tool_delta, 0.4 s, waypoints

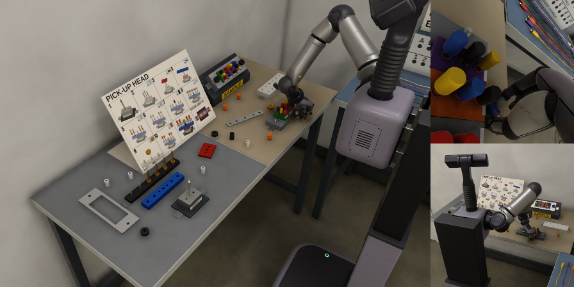R 358 971 1303, 0 100 -1, 94 0 34, 10, tips 12 23 105, 13 55 106, 6 36 62, -8 34 55. Base. Camera 1833, 0 65 76, 100 0 0

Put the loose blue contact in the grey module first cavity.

R500500502500500500492t500506500i500494500m500500499r500500500 B500500500
